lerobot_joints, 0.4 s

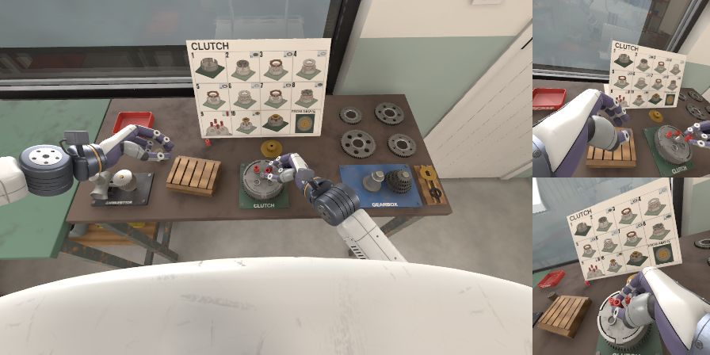R joints -9 20 -29 118 12 -37 69, 444 -18 113, 19 79 -58, 97 -24 0, 2, tips 15 35 124, 16 59 126, 7 45 65, -10 42 58, -22 41 52. L joints 89 82 -126 120 153 3 -19, 457 234 202, 7 -76 -64, -100 -8 0, 12, tips 15 -34 124, 23 -61 126, 6 -60 125, -10 -40 66, -22 -39 60. Torso joints 849. Base. Head -1 62. Camera 114 -2 692, 47 -1 -88, -2 -100 0
{"right_j1.pos": -8.6, "right_j2.pos": 20.4, "right_j3.pos": -28.9, "right_j4.pos": 117.8, "right_j5.pos": 11.6, "right_j6.pos": -37.1, "right_j7.pos": 68.8, "right_grip.pos": 2, "right_thumb_x.pos": 15.1, "right_thumb_y.pos": 34.6, "right_thumb_z.pos": 124.1, "right_index_x.pos": 15.7, "right_index_y.pos": 58.7, "right_index_z.pos": 125.5, "right_middle_x.pos": 6.6, "right_middle_y.pos": 45.0, "right_middle_z.pos": 64.6, "right_ring_x.pos": -10.4, "right_ring_y.pos": 41.9, "right_ring_z.pos": 57.8, "right_little_x.pos": -21.7, "right_little_y.pos": 41.3, "right_little_z.pos": 52.1, "left_j1.pos": 89.4, "left_j2.pos": 81.8, "left_j3.pos": -126.3, "left_j4.pos": 120.3, "left_j5.pos": 153.1, "left_j6.pos": 3.3, "left_j7.pos": -18.9, "left_grip.pos": 12, "left_thumb_x.pos": 14.7, "left_thumb_y.pos": -33.5, "left_thumb_z.pos": 124.3, "left_index_x.pos": 23.3, "left_index_y.pos": -60.6, "left_index_z.pos": 125.5, "left_middle_x.pos": 5.7, "left_middle_y.pos": -60.1, "left_middle_z.pos": 125.5, "left_ring_x.pos": -10.0, "left_ring_y.pos": -39.9, "left_ring_z.pos": 65.9, "left_little_x.pos": -21.6, "left_little_y.pos": -38.8, "left_little_z.pos": 59.8, "t1.pos": 849.0, "forward.pos": 0.0, "left.pos": 0.0, "turn_left.pos": 0.0, "pan.pos": -1.4, "tilt.pos": 61.8}

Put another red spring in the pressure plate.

{"right_j1.pos": -11.9, "right_j2.pos": 20.0, "right_j3.pos": -27.8, "right_j4.pos": 115.1, "right_j5.pos": 10.0, "right_j6.pos": -32.1, "right_j7.pos": 68.5, "right_grip.pos": 0, "right_thumb_x.pos": 16.1, "right_thumb_y.pos": 42.4, "right_thumb_z.pos": 122.1, "right_index_x.pos": 16.8, "right_index_y.pos": 51.3, "right_index_z.pos": 123.4, "right_middle_x.pos": 6.6, "right_middle_y.pos": 44.9, "right_middle_z.pos": 64.4, "right_ring_x.pos": -10.6, "right_ring_y.pos": 42.0, "right_ring_z.pos": 57.7, "right_little_x.pos": -21.4, "right_little_y.pos": 41.4, "right_little_z.pos": 52.0, "left_j1.pos": 89.6, "left_j2.pos": 81.8, "left_j3.pos": -126.5, "left_j4.pos": 120.4, "left_j5.pos": 153.2, "left_j6.pos": 3.4, "left_j7.pos": -19.0, "left_grip.pos": 12, "left_thumb_x.pos": 14.7, "left_thumb_y.pos": -33.7, "left_thumb_z.pos": 124.3, "left_index_x.pos": 23.3, "left_index_y.pos": -60.6, "left_index_z.pos": 125.5, "left_middle_x.pos": 5.7, "left_middle_y.pos": -60.3, "left_middle_z.pos": 125.6, "left_ring_x.pos": -10.0, "left_ring_y.pos": -39.9, "left_ring_z.pos": 65.9, "left_little_x.pos": -21.4, "left_little_y.pos": -38.7, "left_little_z.pos": 59.9, "t1.pos": 849.0, "forward.pos": 0.0, "left.pos": 0.0, "turn_left.pos": 0.0, "pan.pos": -1.4, "tilt.pos": 61.7}
